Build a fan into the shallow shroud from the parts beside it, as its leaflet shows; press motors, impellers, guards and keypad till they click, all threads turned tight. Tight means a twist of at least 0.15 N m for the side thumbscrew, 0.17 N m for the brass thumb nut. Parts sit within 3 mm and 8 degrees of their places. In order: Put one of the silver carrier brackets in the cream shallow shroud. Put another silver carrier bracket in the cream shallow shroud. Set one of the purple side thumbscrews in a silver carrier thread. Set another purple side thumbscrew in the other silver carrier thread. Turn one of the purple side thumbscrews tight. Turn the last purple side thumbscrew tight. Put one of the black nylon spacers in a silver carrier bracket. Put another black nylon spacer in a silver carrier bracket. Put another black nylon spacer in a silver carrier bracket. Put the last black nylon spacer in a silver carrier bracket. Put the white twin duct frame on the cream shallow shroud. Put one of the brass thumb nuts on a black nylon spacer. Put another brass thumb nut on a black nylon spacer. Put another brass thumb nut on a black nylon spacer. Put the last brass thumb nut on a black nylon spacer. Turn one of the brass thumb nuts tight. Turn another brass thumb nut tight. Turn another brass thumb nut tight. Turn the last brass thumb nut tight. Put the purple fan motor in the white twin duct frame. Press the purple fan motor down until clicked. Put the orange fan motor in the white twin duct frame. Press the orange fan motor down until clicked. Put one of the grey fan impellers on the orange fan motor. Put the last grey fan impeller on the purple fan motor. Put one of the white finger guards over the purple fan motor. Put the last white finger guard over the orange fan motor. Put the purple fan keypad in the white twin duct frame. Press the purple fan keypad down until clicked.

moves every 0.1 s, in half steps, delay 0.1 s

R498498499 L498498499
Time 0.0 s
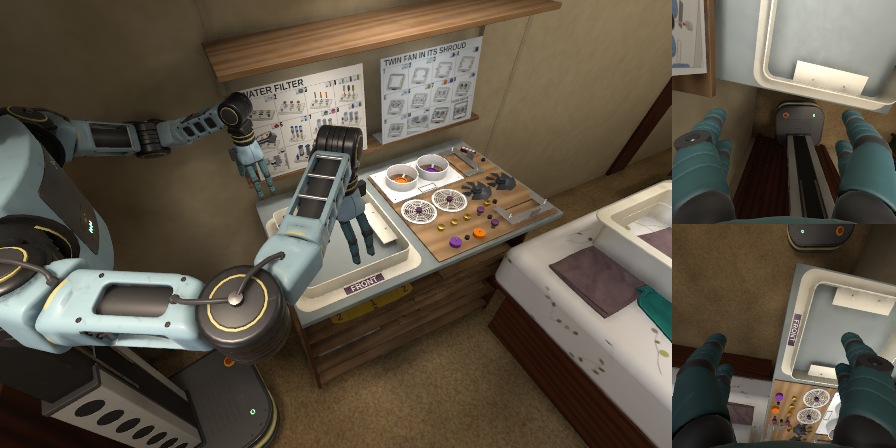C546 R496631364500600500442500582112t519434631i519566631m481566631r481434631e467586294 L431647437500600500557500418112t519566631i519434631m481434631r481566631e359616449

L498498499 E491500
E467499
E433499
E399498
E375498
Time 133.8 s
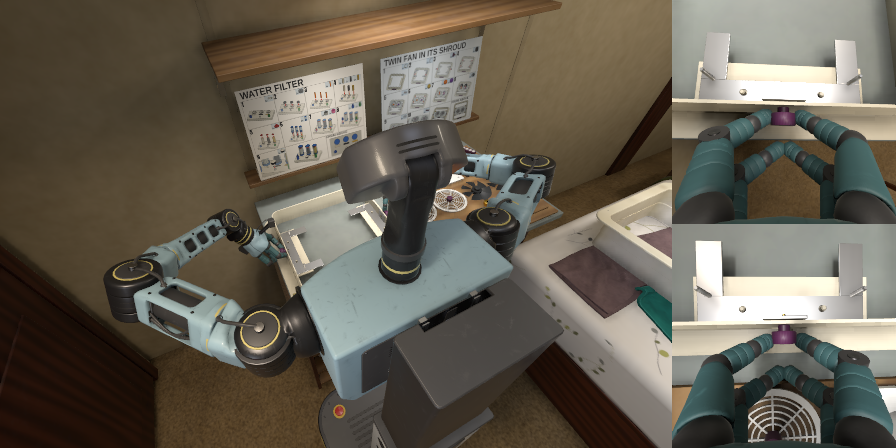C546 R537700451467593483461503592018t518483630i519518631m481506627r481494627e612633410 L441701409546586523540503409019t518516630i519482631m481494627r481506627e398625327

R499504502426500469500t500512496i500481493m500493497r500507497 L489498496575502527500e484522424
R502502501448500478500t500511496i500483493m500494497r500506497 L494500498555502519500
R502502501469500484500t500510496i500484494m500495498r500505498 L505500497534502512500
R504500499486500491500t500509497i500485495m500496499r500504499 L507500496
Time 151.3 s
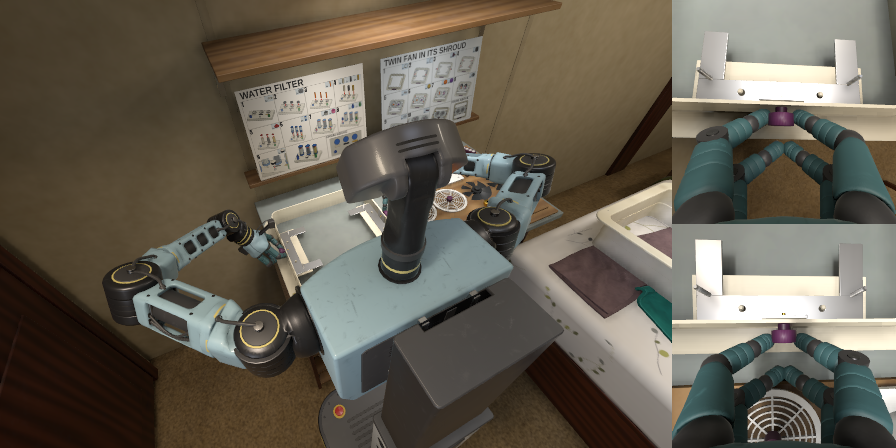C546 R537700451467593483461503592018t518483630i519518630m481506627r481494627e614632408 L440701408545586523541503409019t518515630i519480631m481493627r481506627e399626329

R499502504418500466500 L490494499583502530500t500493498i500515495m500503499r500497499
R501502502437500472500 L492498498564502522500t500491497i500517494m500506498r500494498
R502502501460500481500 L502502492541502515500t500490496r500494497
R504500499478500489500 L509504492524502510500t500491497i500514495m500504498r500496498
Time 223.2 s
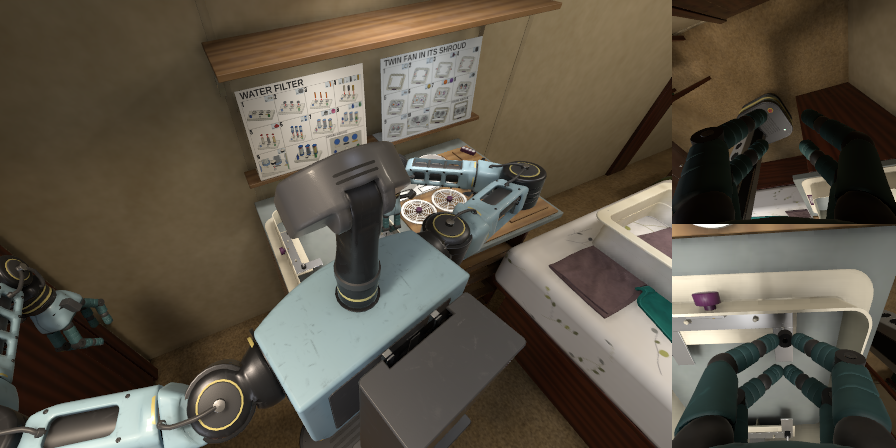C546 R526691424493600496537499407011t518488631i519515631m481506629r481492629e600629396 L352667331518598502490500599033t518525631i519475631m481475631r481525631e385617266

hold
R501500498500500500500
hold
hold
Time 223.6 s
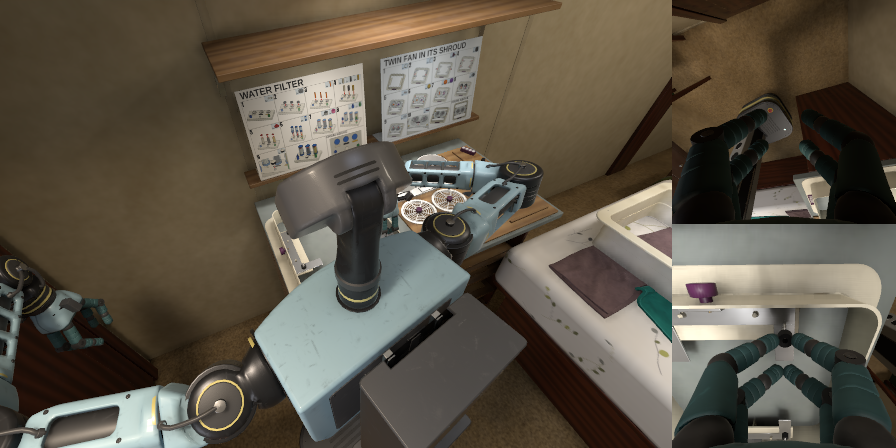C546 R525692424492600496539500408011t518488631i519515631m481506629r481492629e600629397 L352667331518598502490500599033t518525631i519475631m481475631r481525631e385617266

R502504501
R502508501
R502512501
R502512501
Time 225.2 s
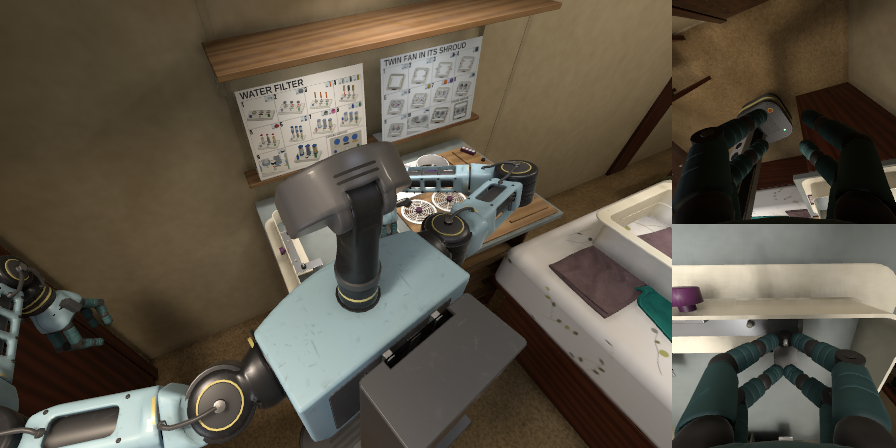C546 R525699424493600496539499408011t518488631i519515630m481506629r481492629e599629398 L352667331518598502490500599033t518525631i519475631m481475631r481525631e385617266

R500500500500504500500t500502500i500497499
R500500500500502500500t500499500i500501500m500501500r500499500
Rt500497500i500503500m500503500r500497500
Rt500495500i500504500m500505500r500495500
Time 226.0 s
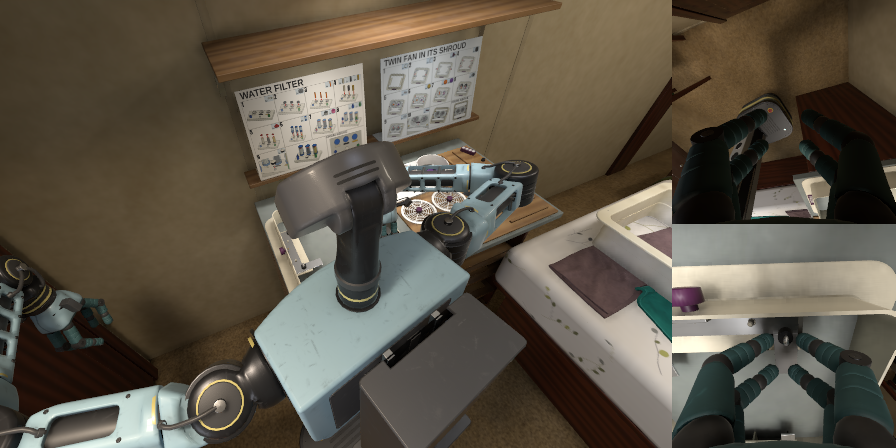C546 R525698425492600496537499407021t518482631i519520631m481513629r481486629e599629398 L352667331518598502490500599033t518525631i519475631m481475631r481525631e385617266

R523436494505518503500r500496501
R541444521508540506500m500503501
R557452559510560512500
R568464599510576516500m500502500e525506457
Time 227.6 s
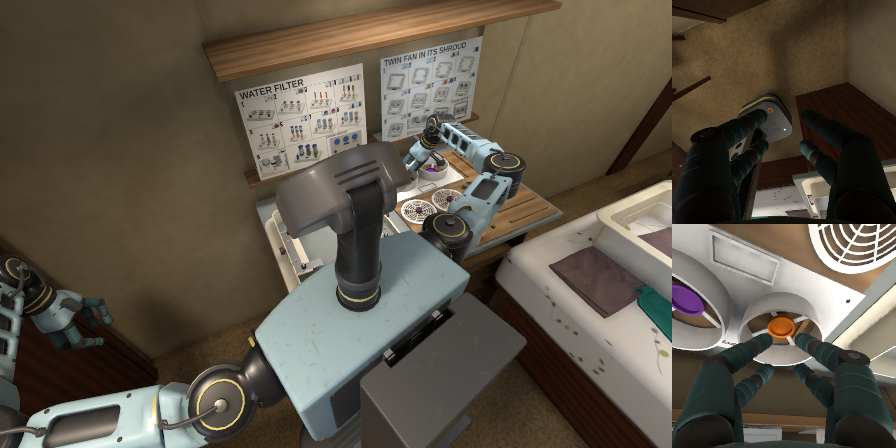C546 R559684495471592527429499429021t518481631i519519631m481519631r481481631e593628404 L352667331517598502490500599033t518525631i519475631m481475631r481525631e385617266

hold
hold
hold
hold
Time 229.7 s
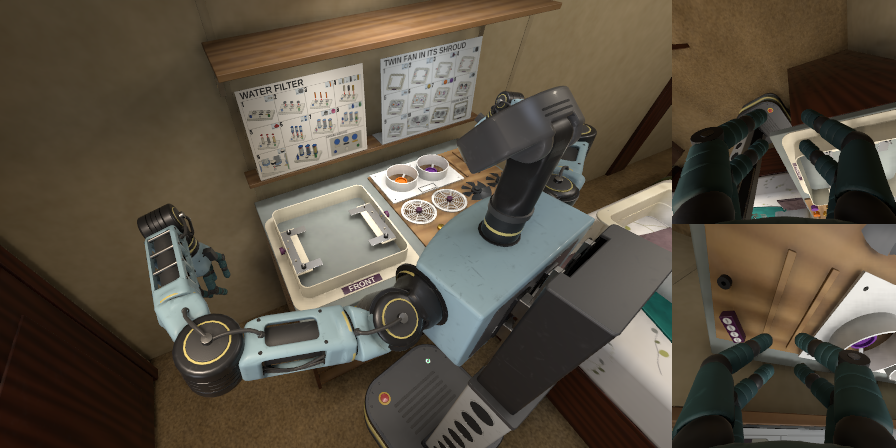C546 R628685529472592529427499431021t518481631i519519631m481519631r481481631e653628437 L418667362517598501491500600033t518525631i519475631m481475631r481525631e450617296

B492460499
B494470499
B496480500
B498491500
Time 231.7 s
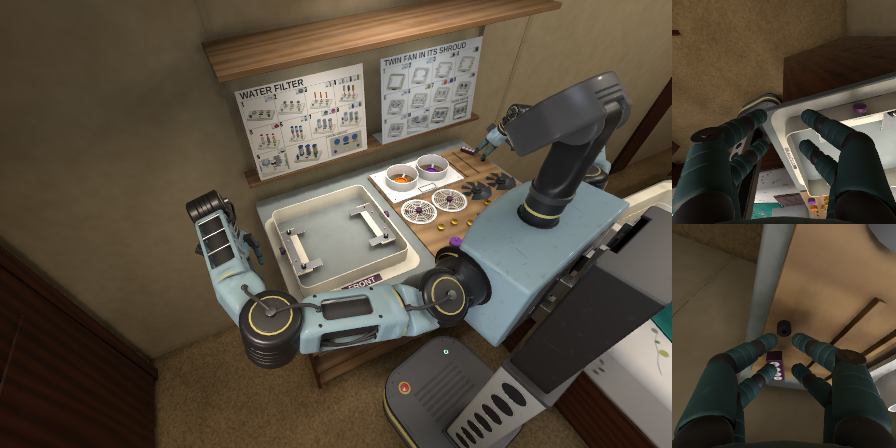C546 R643702536472591529428500431012t518487631i519515631m481515631r481484631e669633446 L436667370518598501491500600033t518525631i519475631m481475631r481525631e468617304

R502504496i500499500m500499500r500501500
Rt500505498i500494497m500496498r500504498
Rt500506498i500493497m500495498r500505498
Ri500492497m500495498
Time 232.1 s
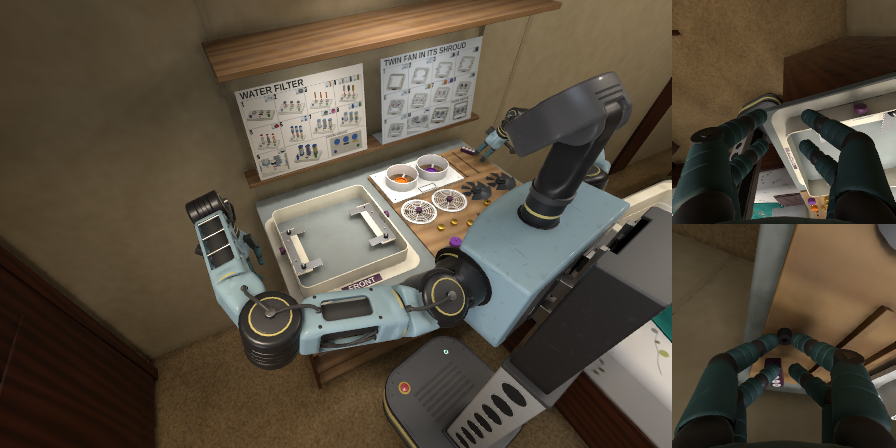C546 R643704536472591530428500431011t518488631i519515631m481511630r481489630e669633446 L436667370518598501491500600033t518525631i519475631m481475631r481525631e468617304

R499490497
R494470495
R471448481500494500500
R439434465498486499500
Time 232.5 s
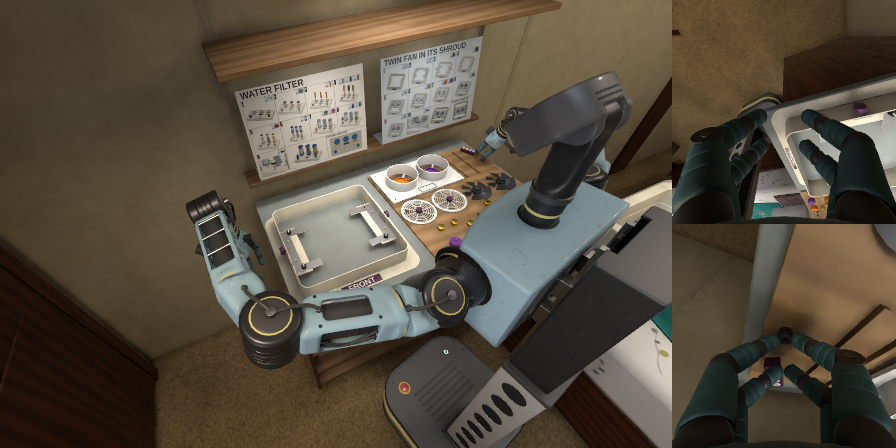C546 R642703536472592529428500431010t518488631i519515631m481508629r481492629e669633446 L436667370518598501491500600033t518525631i519475631m481475631r481525631e468618304

R404436445497476496500t500503499i500495498m500502500r500498500
R377444432496470496500t500504499i500494498m500501500r500499500
R363456425496466494500i500493498
R356464421497462496500t501505499i500492498m500499500r500501500
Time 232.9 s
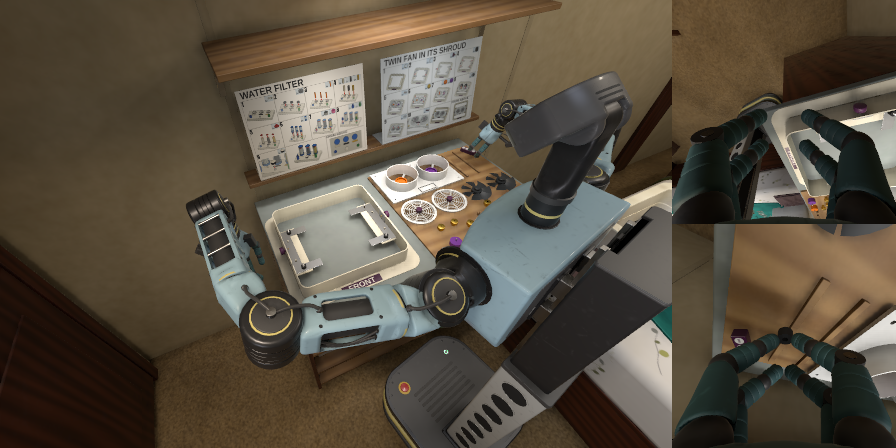C546 R629692528471592526435501424011t518488631i519515631m481508629r481491629e673630443 L436667370518598501491500600033t518525631i519475631m481475631r481525631e468617304

R355472419497460496500t501505498
R355476419496460498500e468490524
R353482418496460498500t500504499i500495499m500498500r500502500e457490532
R353484418496460498500e448490537
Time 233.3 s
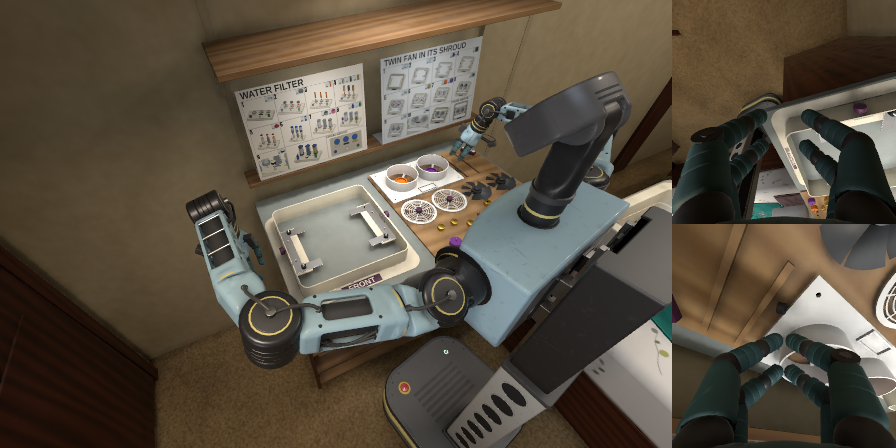C546 R605687515469593518453502412000t519492630i519509629m481508629r481492629e670629445 L436667370518598501491500600033t518525631i519475631m481475631r481525631e468617304

R375490428496464500500t500498501i500502501m500502501r500498501e450496533
R422492454t500496501i500503502m500503502r500497502e465498521
Rm500503502e482500509
hold
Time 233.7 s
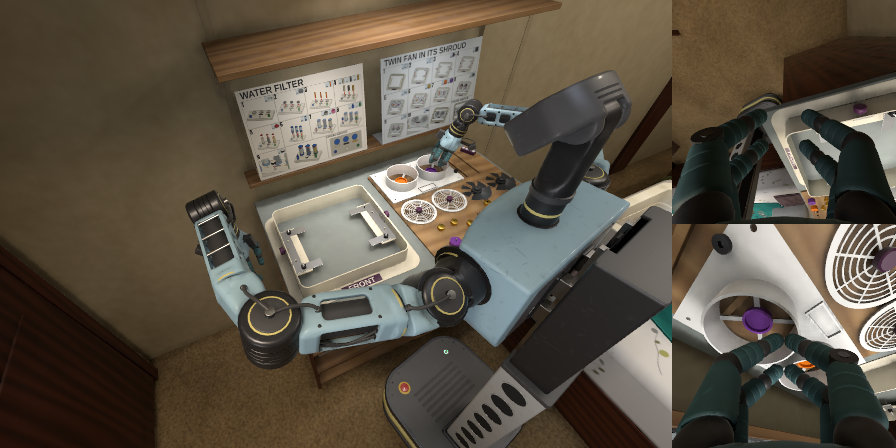C546 R584685503467594510472500404001t519491630i519509630m481508630r481491630e662628450 L436667370518598501491500600033t518525631i519475631m481475631r481525631e468617304

hold
hold
R513496504504486497500t500497500i500503500m500503500r500497500
R526494511510470494500t500491500i500509500m500509500r500492500
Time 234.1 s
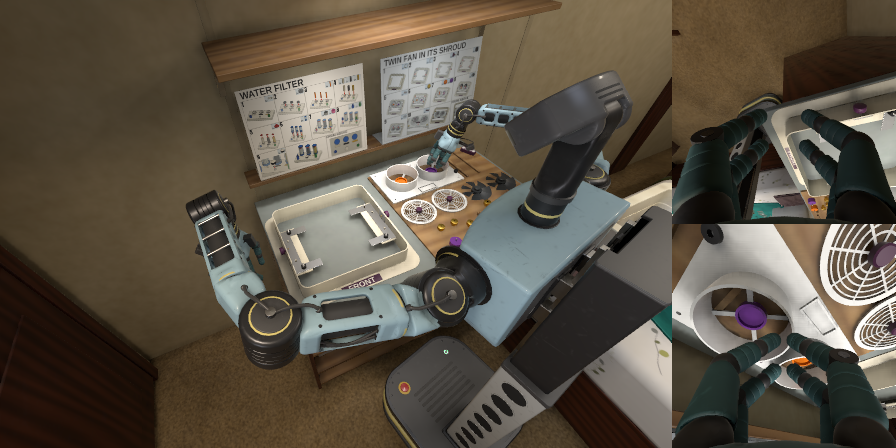C546 R583685502467594509473500404005t519489631i519511631m481510631r481489631e662628450 L436667370518598501491500600033t518525631i519475631m481475631r481525631e468617304

R538492514517448488500i500508500r500492500
R539492515523430485500
R538494514527414482500
R533496514527406482500
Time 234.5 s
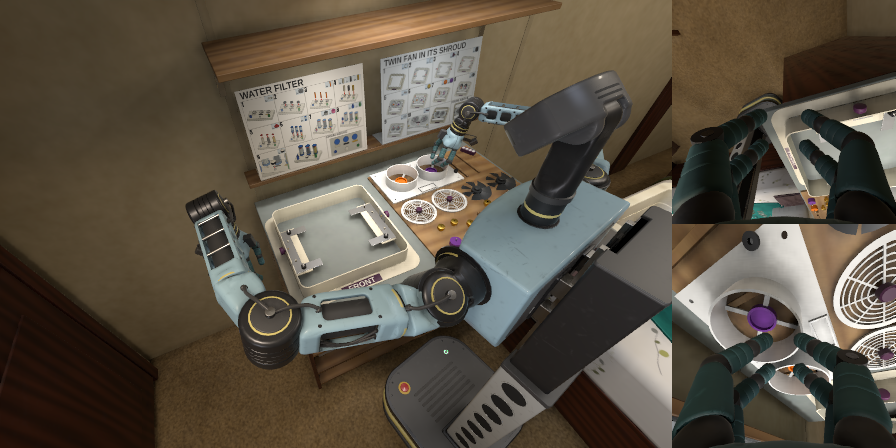C546 R588684504470595508499508400021t519481631i519518631m481518631r481482631e663628450 L436667370518598501491500600033t518525631i519475631m481475631r481525631e468617304

R530498513526402479500
R528498512524400479500
R526498511523400480500
R526500511521398481500
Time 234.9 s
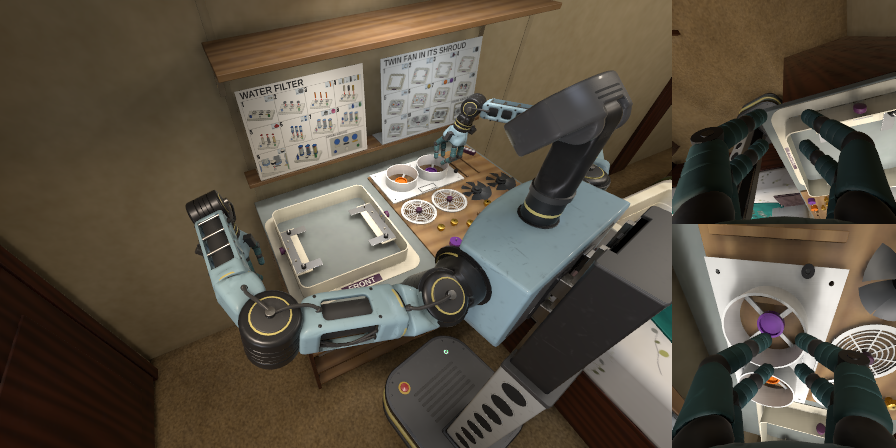C546 R593684507476597508553520417022t519481631i519519631m481519631r481481631e663628450 L436667370518598501491500600033t518525631i519475631m481475631r481525631e468617304

R524500510521398481500e490494506
R524502510519398480500e489494508
R524502510516398481500e488496505
R522504509513398482500e488498505
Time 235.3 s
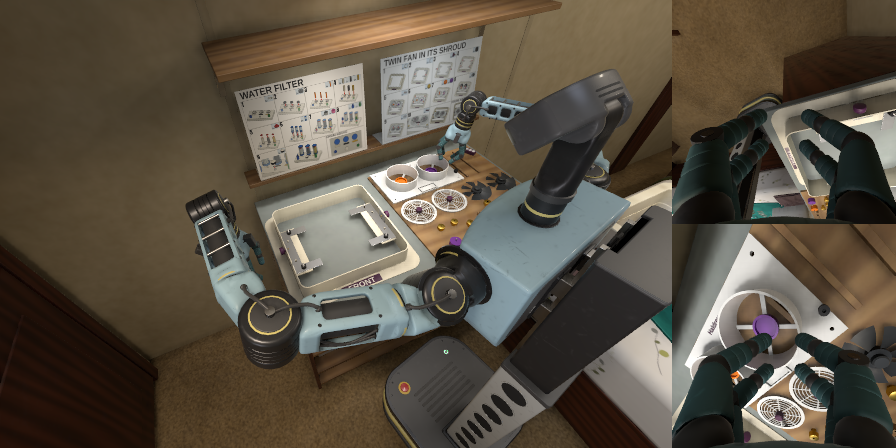C546 R597684509482598507591519464022t519481631i519519631m481519631r481481631e661627451 L436667370518598501491500600033t518525631i519475631m481475631r481525631e468617304

R522502509513398482500
R522502509511398483500
R522504509511398483500
R522506509508396484500
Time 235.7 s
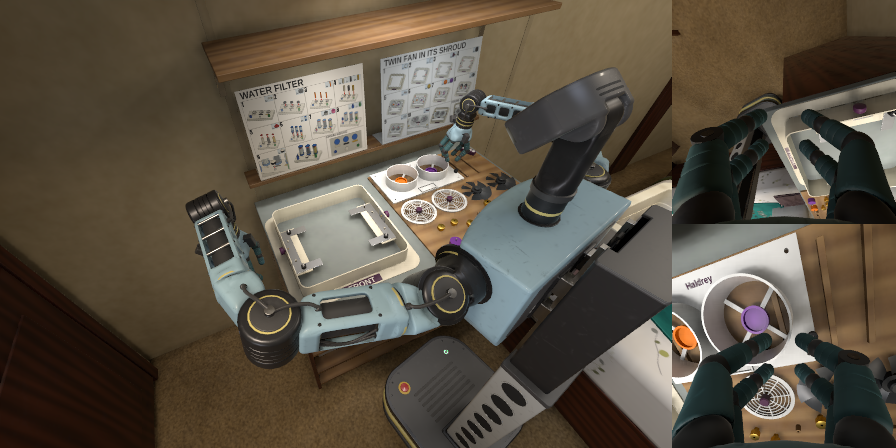C546 R601685511489599506597509523022t519481631i519519631m481519631r481481631e660627452 L436667370518598501491500600033t518525631i519475631m481475631r481525631e468617304

R522506509506396483500
R524506510504396482500
R525508508504396484500
R525510508501396485500
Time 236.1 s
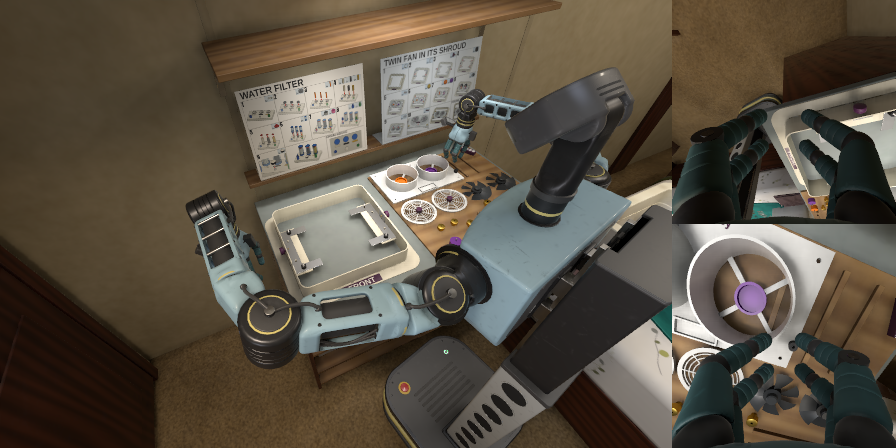C546 R605686513496600505566499575022t519481631i519519631m481519631r481481631e658627452 L436667370518598501491500600033t518525631i519475631m481475631r481525631e468617304

R527512509499396484500
R526512511497398483500
R528516512496404485500e486498506 Le500500504
R528518512496412487500
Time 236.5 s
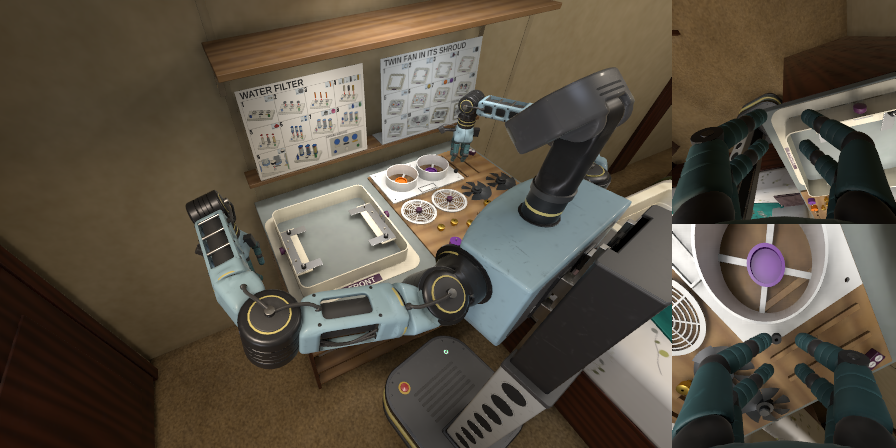C546 R609688515502600504512496599022t519481631i519519631m481519631r481481631e657628453 L436667370518598501491500600033t518525631i519475631m481475631r481525631e468617304

R530522513496428491500
R528524512497444492500
R521520506498466495500
hold
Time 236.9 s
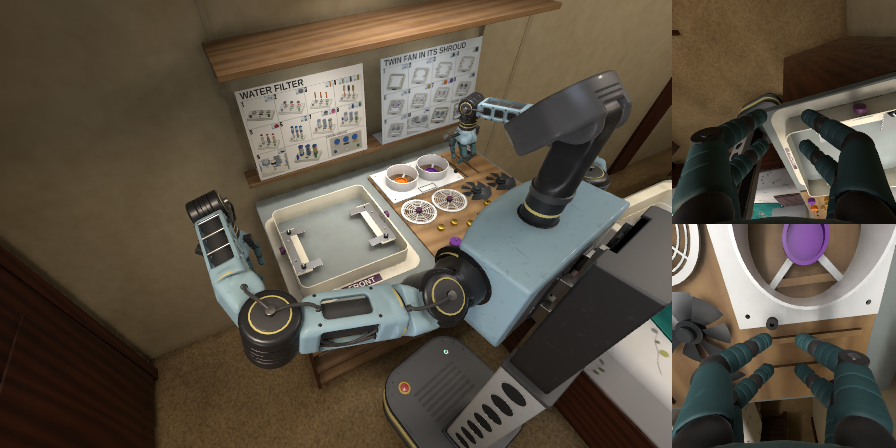C546 R614692517507600503467499594022t519481631i519519631m481519631r481481631e656628453 L436667370518598501491500600033t518525631i519475631m481475631r481525631e468617304

R504502500
hold
hold
hold
R502516496
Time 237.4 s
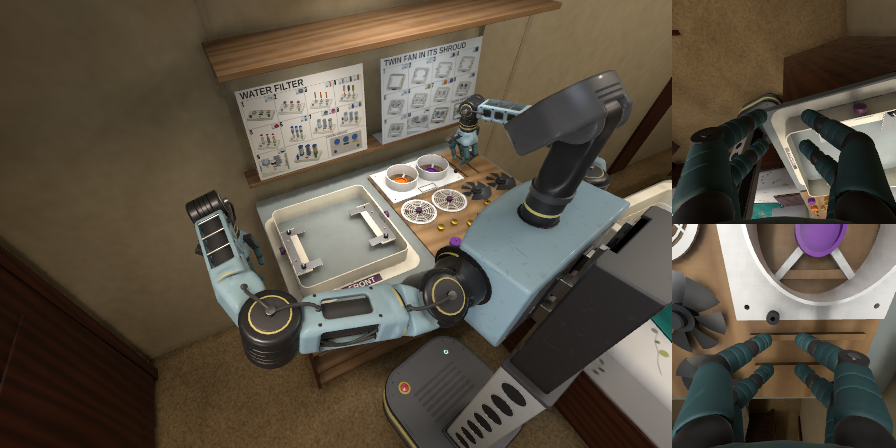C546 R615693518508600504460500592022t519481631i519519631m481519631r481481631e655628453 L436667370518598501491500600033t518525631i519475631m481475631r481525631e468617304

R502534496
R502552496
R501556498t500504500i500495500m500495500r500505500
R501550498
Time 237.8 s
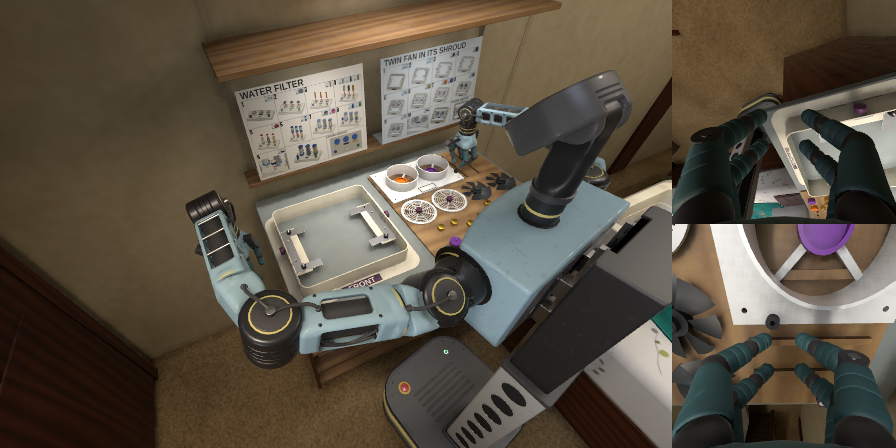C546 R615698517508600504460500592022t519481631i519519631m481519631r481481631e655630454 L436667370518598501491500600033t518525631i519475631m481475631r481525631e468617304

R501538498t500504500i500495500m500495500r500505500
R501522498t500504500i500495500m500495500r500505500
Rt500504500m500496500r500504500
Rt500504500
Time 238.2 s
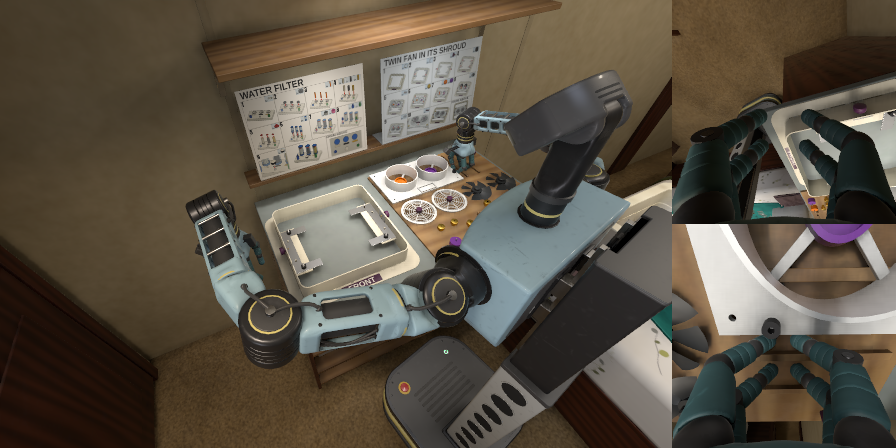C546 R615705517508600504460500592012t519485631i519513631m481514631r481486631e654632454 L436667370518598501491500600033t518525631i519475631m481475631r481525631e468617304

R502502496t500502499i500494498m500495498r500505498
Rt500504499i500490497m500492497r500508497
hold
R501498498500500500500t500503499
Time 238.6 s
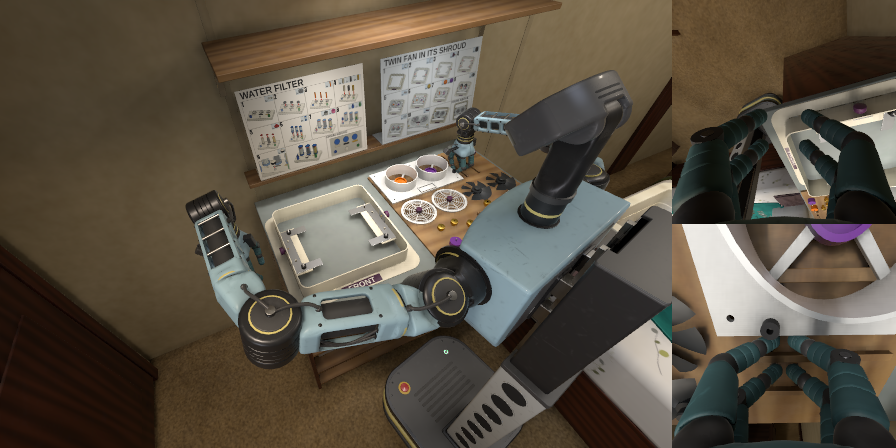C546 R615705517508600504460499592004t519489630i519510630m481508630r481492630e654633454 L436667370518598501491500600033t518525631i519475631m481475631r481525631e468617304

Rm500496499
Rt500502499
hold
hold
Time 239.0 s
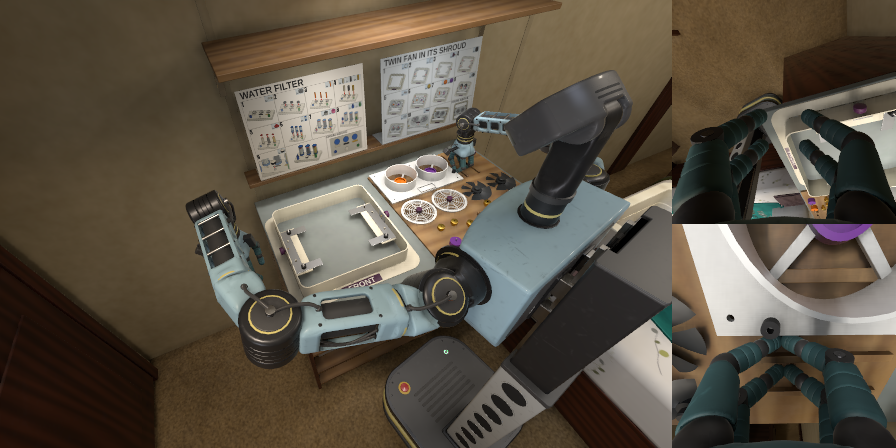C546 R615705517508600504460500592000t519491630i519505629m481506630r481493629e654633454 L436667370518598501491500600033t518525631i519475631m481475631r481525631e468617304

R503498499
Rt500501500i500500499m500498499r500502499
Rt500496501i500506501m500504501r500496501
Rt500492501i500512501m500510501r500490501
Rt500490501i500513502m500512501r500488501
Rr500491501
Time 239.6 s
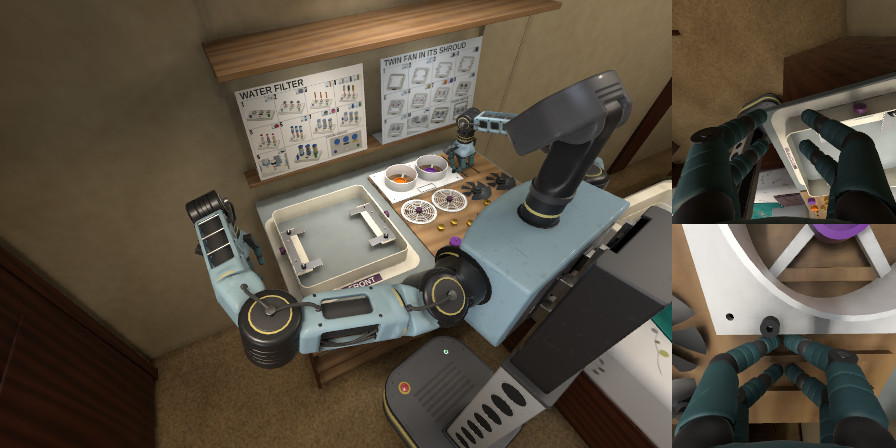C546 R615705518508600504460500592006t519488630i519510630m481510630r481490630e654633454 L436667370518598501491500600033t518525631i519475631m481475631r481525631e468617304

hold
hold
hold
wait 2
R502476496t499499501
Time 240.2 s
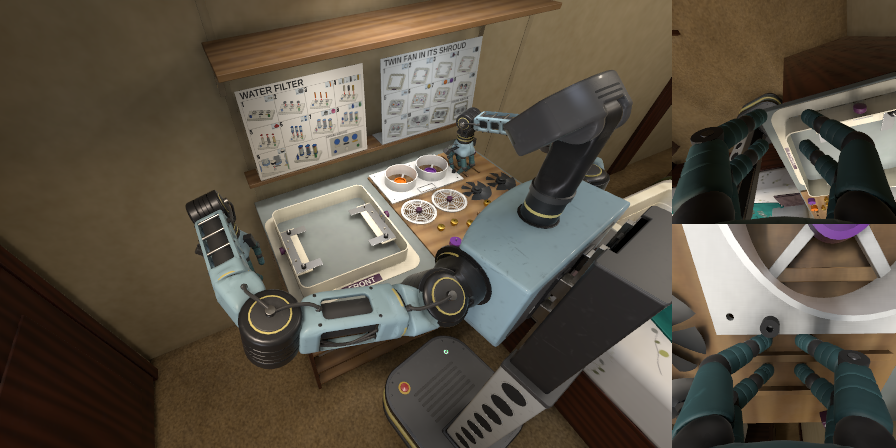C546 R615705518508600504460500592022t519481631i519519631m481519631r481481631e654633454 L436667370518598501491500600033t518525631i519475631m481475631r481525631e468617304

R502454496
R502434496
R502430496498500499500t500501499
R501450498t501501499
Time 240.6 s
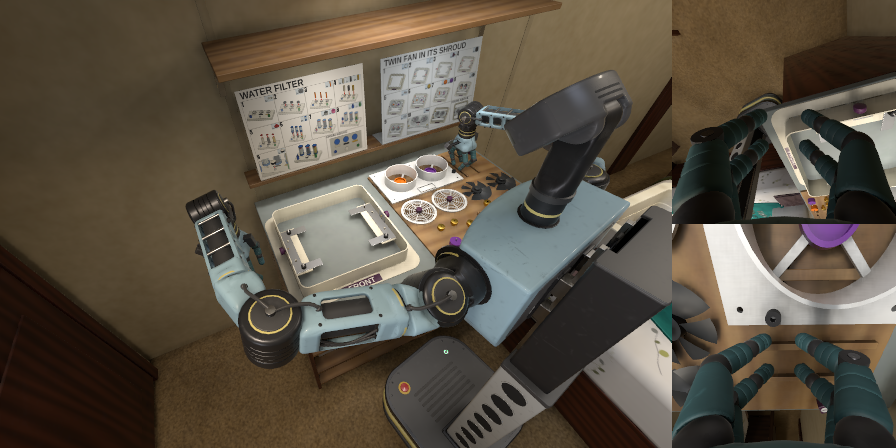C546 R615698517508600504460499592023t518480632i519519631m481519631r481481631e655631453 L436667370518598501491500600033t518525631i519475631m481475631r481525631e468617304

hold
hold
R501498498
hold
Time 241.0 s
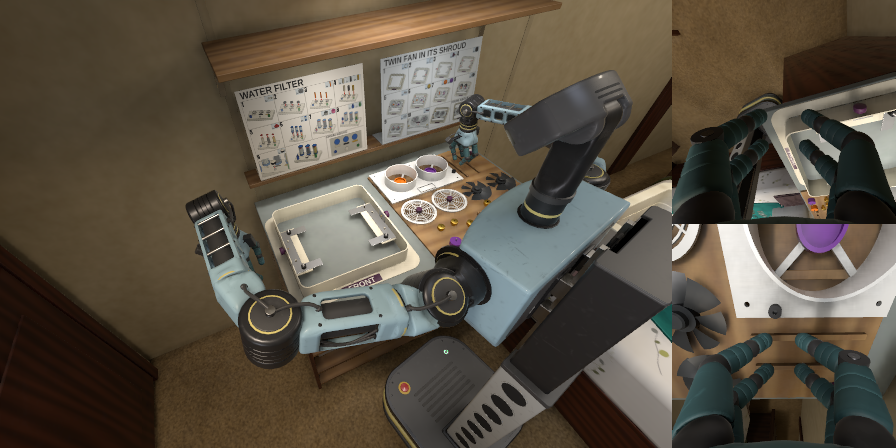C546 R615693517508600503460500592022t519481631i519519631m481519631r481481631e655629453 L436667370518598501491500600033t518525631i519475631m481475631r481525631e468617304

hold
R501474498
R501450498
R501418498
R501402498
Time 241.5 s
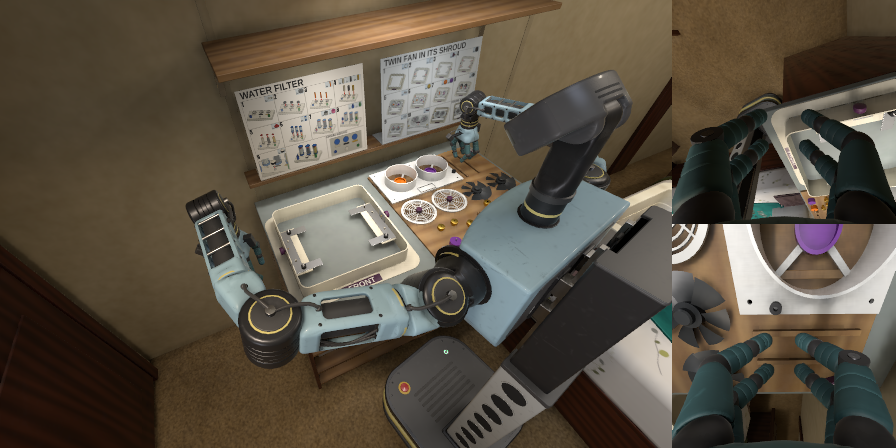C546 R615688517508600503460500592022t519481631i519519631m481519631r481481631e656628453 L436667370518598501491500600033t518525631i519475631m481475631r481525631e468617304

R501402498
R501418498
R501448498
R501474498
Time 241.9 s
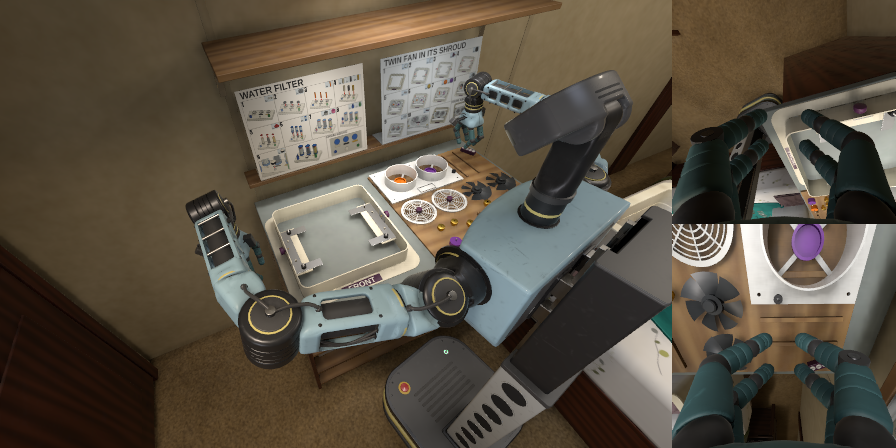C546 R615673517508600503460500592022t519481631i519519631m481519631r481481631e656624453 L436667370518598501491500600033t518525631i519475631m481475631r481525631e468617304

hold
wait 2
R501500498501500503500
R494504499502502505500
R480512499503506513500
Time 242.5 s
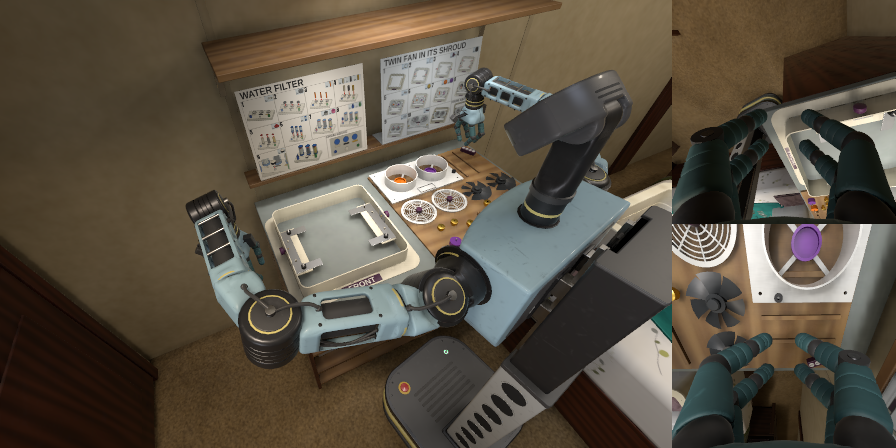C546 R615671517508600503460500592022t519481631i519519631m481519631r481481631e656623453 L436667370518598501491500600033t518525631i519475631m481475631r481525631e468617304

R460522500503512521500
R440532499502520532500
R422536499500528545500
R405538497499536555500
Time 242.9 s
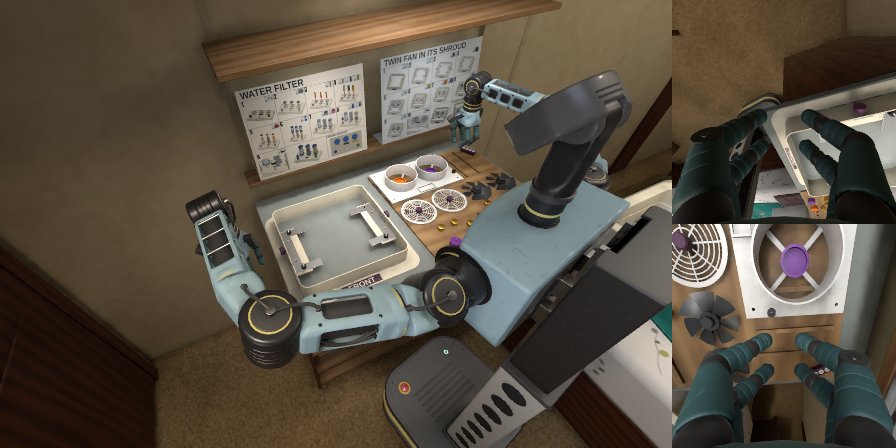C546 R609674518498600504466495594022t519481631i519519631m481519631r481481631e656624453 L436667370518598501491500600033t518525631i519475631m481475631r481525631e468617304

R390534496495546567500
R381526496490558578500
R377514501481572587500
R380498507470584595500
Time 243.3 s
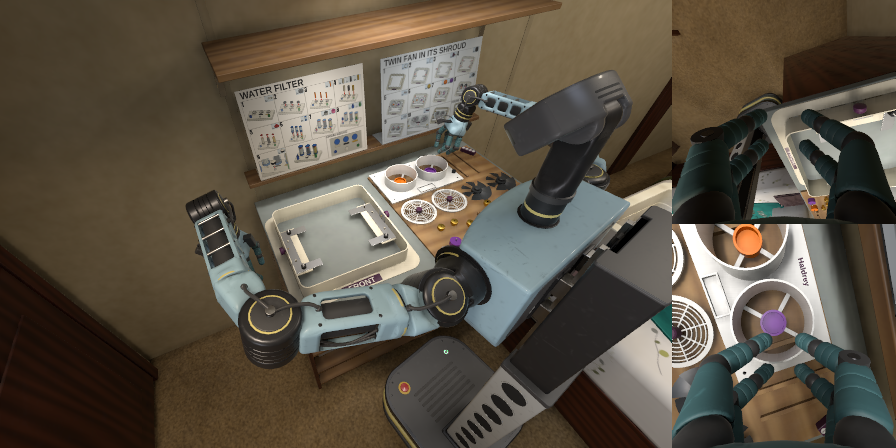C546 R591681517465594506493491599022t519481631i519519631m481519631r481481631e657629453 L436667370518598501491500600033t518525631i519475631m481475631r481525631e468617304

R393482518458594602500
R413470530449602606500
R445464548440610611500
R475464563434614610500
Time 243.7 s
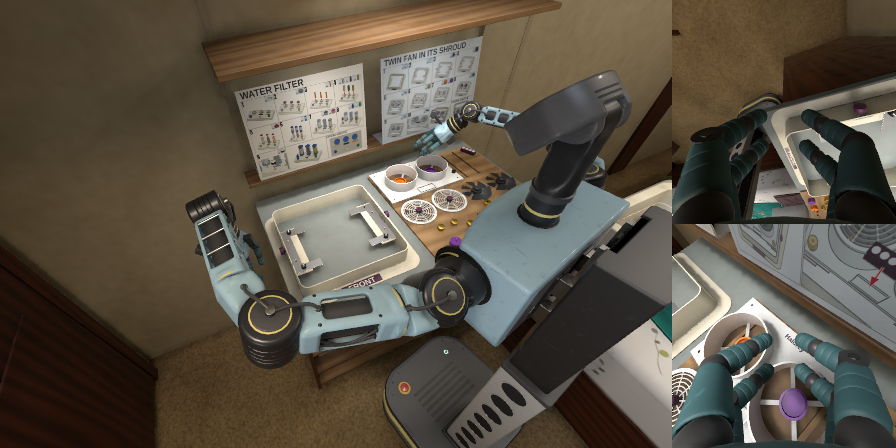C546 R571679520426565518541522589022t519481631i519519631m481519631r481481631e660635451 L436667370518598501491500600033t518525631i519475631m481475631r481525631e468617304

R508470573431616611500
R534474584435620608500
R548494582438618601500i500511504e499512497
R559500579442618589500i500517506
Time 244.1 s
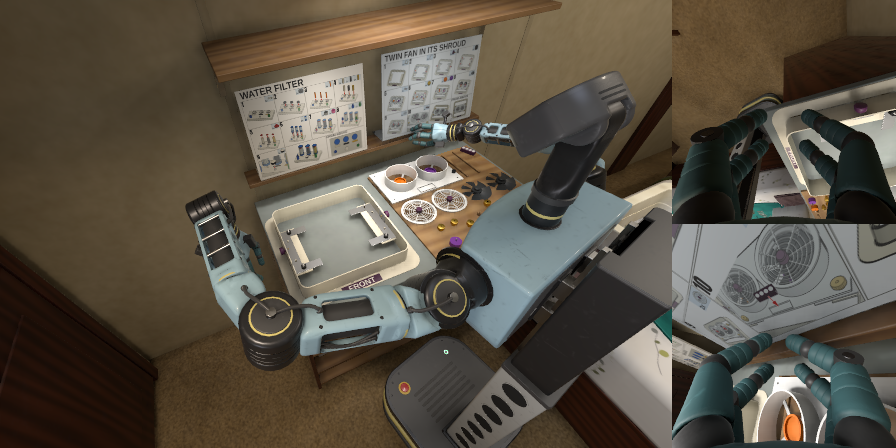C546 R568672530420528553551579534010t519480631i519506626m481519631r481481631e664640448 L436667369518598502491500600033t518525631i519475631m481475631r481525631e468617304

R563512579444616572500t501501500i500512506r500501500e465494521
R570526575440618557500t502505499i500502502m500488497r500506498e445476533
R586538570433622549500t502506499i500498500m500484497r500508497e436460537
R496514516502492496500i500501501r500506498e504504497 B500500500
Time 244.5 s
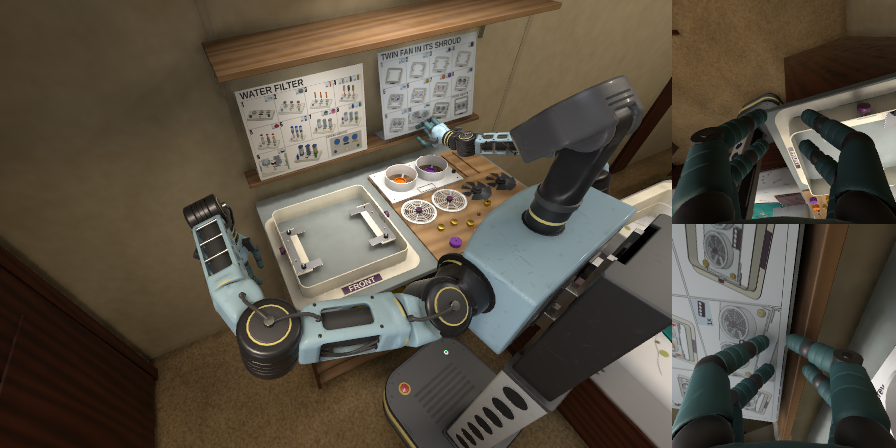C546 R577670536456522587512597481013t517479630i519508628m481527630r481482631e662638449 L436667367518598503491499600033t518525631i519475631m481475631r481525631e468616305

Re520516487
hold
Rt500497501
hold
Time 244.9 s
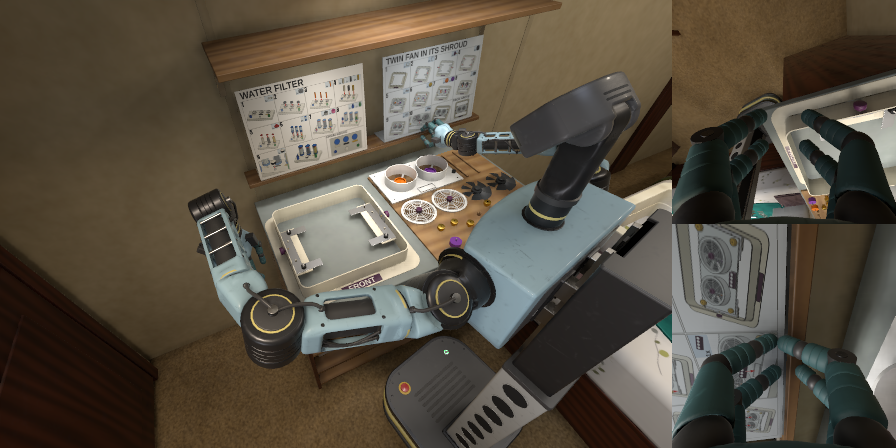C546 R581672537455524586514597480000t519487628i519502625m481520629r481489628e664638448 L438666370517599501492500600033t518525631i519475631m481475631r481525631e468616305

R482498509504498497500t499494503i500515506m500499502r500492502
R504496506502496487500t499493504i500517506m500499502
R525494504503492472500t499492504i500520506m500498502
R543496499503488450500t499492503i500522506r500497501
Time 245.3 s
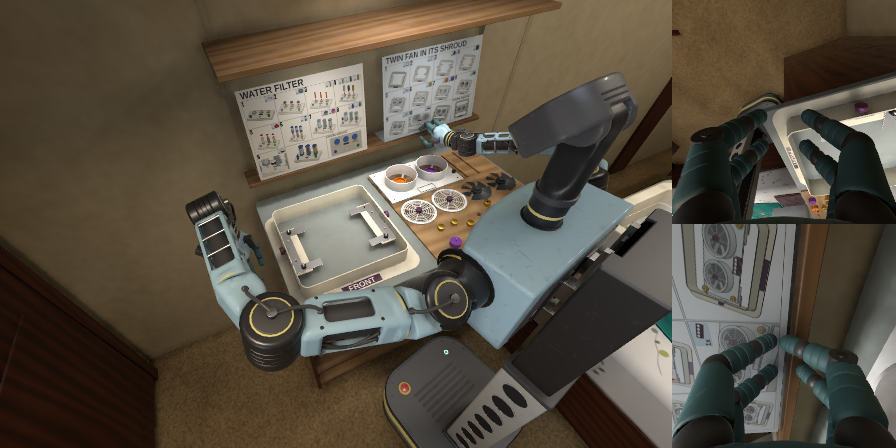C546 R579671536454524586518597483003t519485629i519505626m481522631r481484630e665638448 L436667369517598502491500600033t518525631i519475631m481475631r481525631e468617304

R556496495504482430500t499493503i500525506m500496501
R561496490504474417500t500497501i500524505m500497500
R554496487502470416500t500501499m500499499
R538494488502472434500t501503498i500497499m500500499
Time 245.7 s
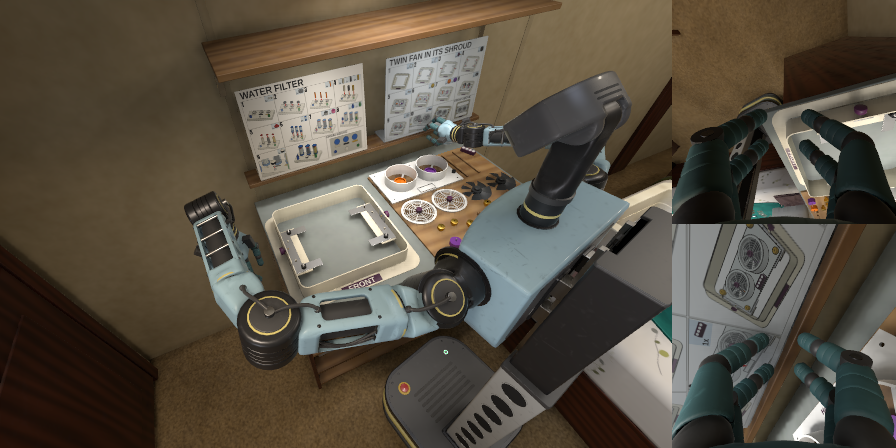C546 R588671535458540582557582489035t518477633i519529633m481518632r481481631e671631445 L436667369518598501491500600033t518525631i519475631m481475631r481525631e468617304

R522496491501478453500i500489498m500501499
R514496494500484469500t500502500
R513498496500488473500t500501500i500493499
R512500495499488475500e496482503 Le499502502
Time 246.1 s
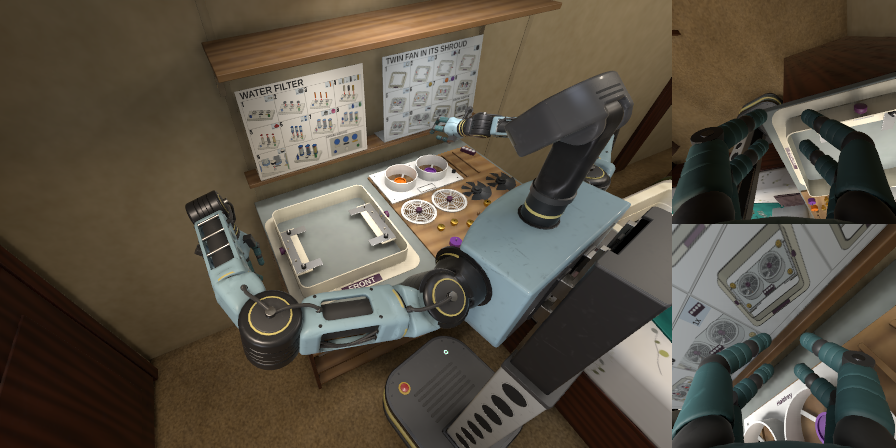C546 R592671534461549577577564498026t519480631i519522631m481519631r481481631e672629444 L436667369518598501491500600033t518525631i519475631m481475631r481525631e468617304

R505500494499488475500e490464506 Le499504502
R505500494499486475500e482436509 Le499504502
R512498495500486473500e479420507
R516496499502492479500e483432503
